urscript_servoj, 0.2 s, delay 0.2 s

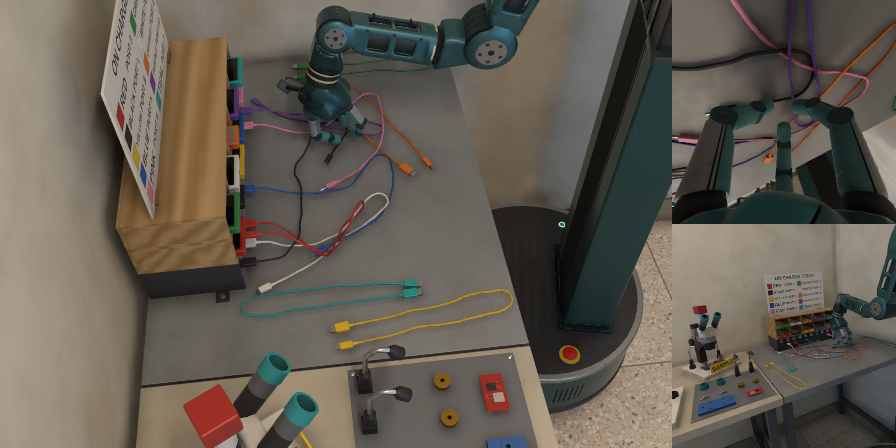R joints -7 12 92 12 -85 148, 438 44 29, -24 -20 -95, -72 -62 31, 26, tips 0 -23 154, 18 10 153, -18 10 152. Torso joints 695. Base. Camera 245 1081 1058, 14 -61 -78, -99 -14 -6
servoj([-0.1308, 0.2008, 1.6101, 0.2050, -1.4880, 2.5796])
rq_move(211)
set_thumb([0.000, -0.023, 0.154])
set_index([0.018, 0.010, 0.153])
set_middle([-0.018, 0.010, 0.152])
set_torso([0.695])
set_base([0.000, 0.000, 0.0000])

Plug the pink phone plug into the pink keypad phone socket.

servoj([-0.1296, 0.2167, 1.7064, 0.2028, -1.5975, 2.6011])
rq_move(213)
set_thumb([0.000, -0.020, 0.153])
set_base([0.000, 0.000, 0.0001])
